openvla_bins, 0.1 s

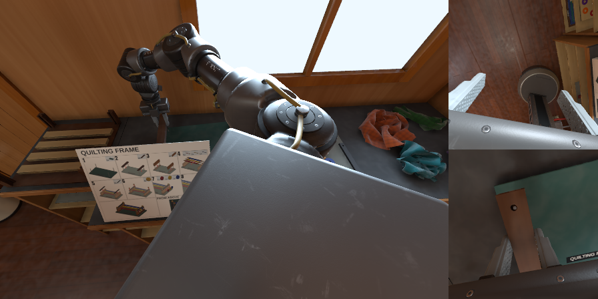R -289 -122 816, 5 62 78, 99 -15 6, 33. L -584 300 128, 0 61 80, 44 -72 55, 110. Base. Head -64 53. Camera 701, 0 -61 -80

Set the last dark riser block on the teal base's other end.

128 128 128 128 128 128 0 128 128 128 128 128 128 255 128 128 128 128 128
